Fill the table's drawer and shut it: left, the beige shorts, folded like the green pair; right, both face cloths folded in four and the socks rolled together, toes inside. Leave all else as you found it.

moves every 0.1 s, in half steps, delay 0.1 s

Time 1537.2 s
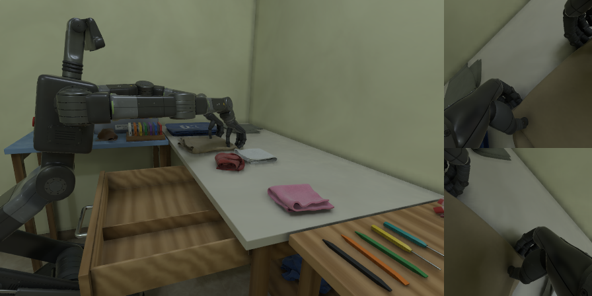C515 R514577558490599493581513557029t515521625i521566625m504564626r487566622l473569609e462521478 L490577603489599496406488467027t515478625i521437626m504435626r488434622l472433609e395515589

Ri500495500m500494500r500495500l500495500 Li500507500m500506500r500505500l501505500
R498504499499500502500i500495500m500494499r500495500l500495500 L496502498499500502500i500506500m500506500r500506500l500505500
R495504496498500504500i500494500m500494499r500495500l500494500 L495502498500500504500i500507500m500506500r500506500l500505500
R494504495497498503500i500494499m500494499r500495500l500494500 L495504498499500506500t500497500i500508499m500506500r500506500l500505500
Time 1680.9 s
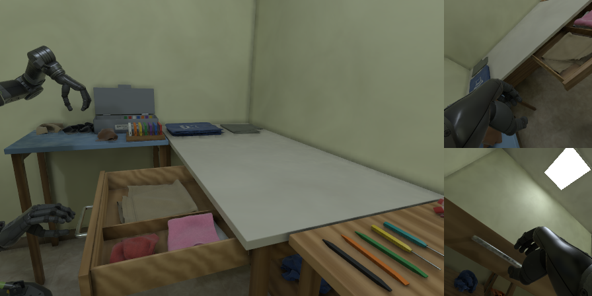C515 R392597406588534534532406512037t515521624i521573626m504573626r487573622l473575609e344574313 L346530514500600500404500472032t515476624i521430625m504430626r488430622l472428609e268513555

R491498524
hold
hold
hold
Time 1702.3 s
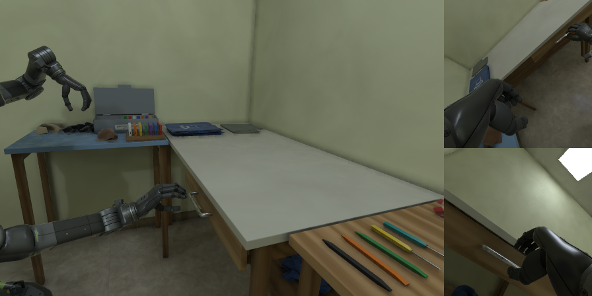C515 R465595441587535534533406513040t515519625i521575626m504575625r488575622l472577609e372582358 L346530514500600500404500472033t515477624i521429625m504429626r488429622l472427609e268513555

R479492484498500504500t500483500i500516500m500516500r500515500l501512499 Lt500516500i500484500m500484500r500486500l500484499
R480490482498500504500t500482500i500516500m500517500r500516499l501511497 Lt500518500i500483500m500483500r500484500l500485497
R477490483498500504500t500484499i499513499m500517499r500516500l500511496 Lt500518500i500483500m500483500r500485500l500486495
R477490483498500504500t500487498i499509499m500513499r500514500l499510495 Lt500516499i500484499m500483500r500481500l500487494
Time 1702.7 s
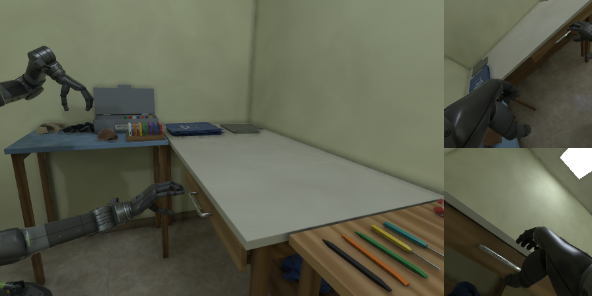C515 R461594438586538533536408514078t515501625i522593626m504593626r488593622l473592608e370583353 L346530514500600500404500472069t515495625i521411626m504411626r487412622l472408608e268513555

R479492484498500504500i500507499l499507496 Lt500511498m500489499
R479490484498500504500i500505499l500504498 Lm500494499
R479490484500500504500
R479492484500500504500 Li500499500
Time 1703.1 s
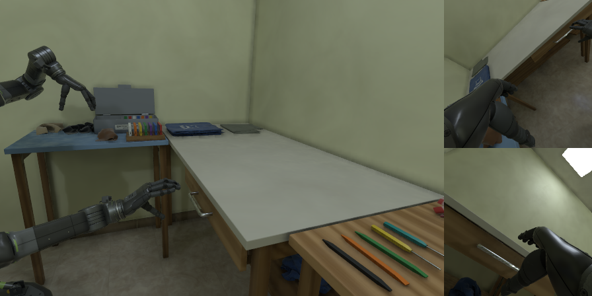C515 R457593435585541533538409515096t515488623i521605625m504606625r488606622l473601604e367583348 L346530514500600500404500472096t515511623i521395624m504394625r487393622l472396602e268513555

R479492484498500504500
R478492486498500504500
R479490484498500504500e496490474
R479490484498500504500
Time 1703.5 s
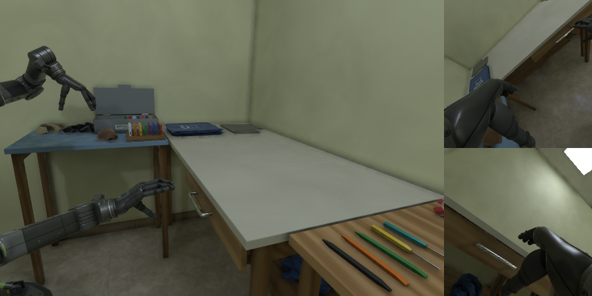C515 R452591432584544532541410516096t515488623i521605624m504606625r488606622l472604602e365583343 L346530514500600500404500472096t515512623i521395624m504394625r487393622l472396602e268513555

R477490483498500505500
R476492485
R479490484498500504500
R479492484498500504500
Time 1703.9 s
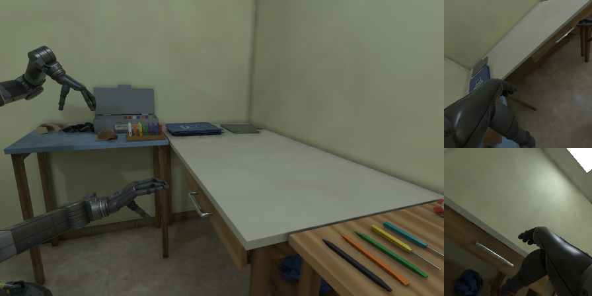C515 R448590429582547532544412517096t515488623i521605624m504606625r488606622l472604602e364581338 L346530514500600500404500472096t515512623i521395625m504394625r487393622l472396602e268513555

R479492484500500504500
R478492486500500504500
R478490486498500504500
R479492484498500504500
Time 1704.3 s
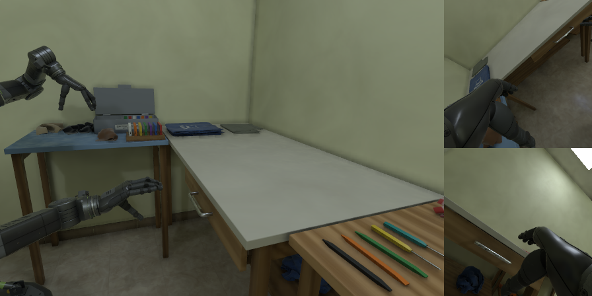C515 R443589426581550532547413518096t515488623i521605624m504606625r488606622l472604602e362580334 L346530514500600500404500472096t515512623i521395625m504394625r487393622l472396602e268513555

R479492484498500504500
R481492485498500504500
R487492490
hold
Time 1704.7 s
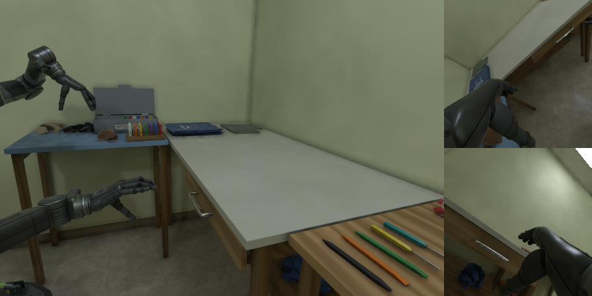C515 R439588423579553531549415519096t515488623i521605624m504606625r488606622l472604602e361578329 L346530514500600500404500472096t515512623i521395625m504394625r487393622l472396602e268513555

hold
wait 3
L500498496
hold
hold
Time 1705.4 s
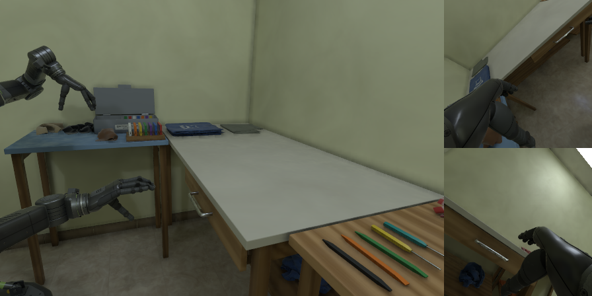C515 R439587423579553531549415519096t515488623i521605624m504606625r488606622l472604602e361578329 L346530514500600500404500472096t515512623i521395625m504394625r487393622l472396602e268513555

hold
hold
hold
hold
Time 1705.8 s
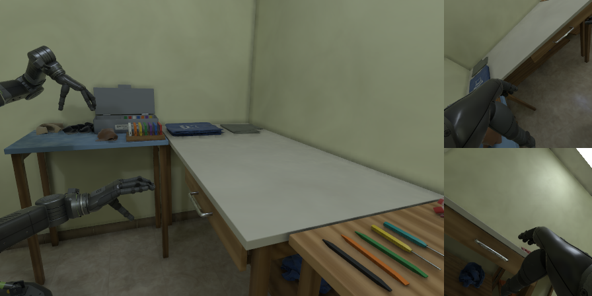C515 R439587423579553531549415519096t515488623i521605624m504606625r488606622l472604602e361578329 L347530514500600500404500472096t515512623i521395625m504394625r487393622l472396602e268513555

hold
hold
hold
hold
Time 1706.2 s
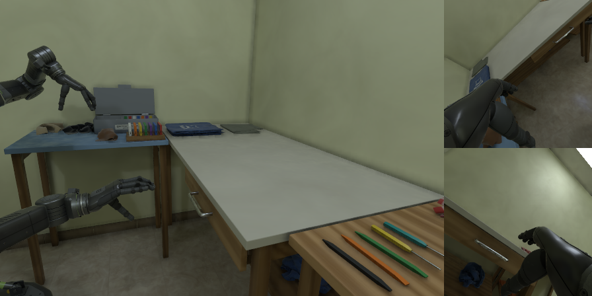C515 R439587423579553531549415519096t515488623i521605624m504606625r488606622l472604602e361578329 L347530514500600500404500472096t515512623i521395625m504394625r487393622l472396602e268513555

hold
hold
hold
hold
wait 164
done
